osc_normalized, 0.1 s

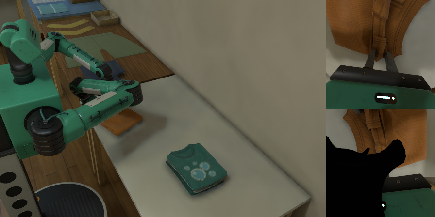R 369 160 33, 37 -26 -89, 29 -88 37, 4. L 493 211 34, 18 -33 -92, -30 88 -38, 28. Base. Camera 43 -1064 1045, 41 68 -61, 87 -49 4

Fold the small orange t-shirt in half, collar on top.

[0.000, 0.003, 0.006, 0.000, 0.000, 0.000, 0.58, 0.000, 0.001, 0.004, 0.000, 0.000, 0.000, 0.46, 0.000, 0.000, 0.000]
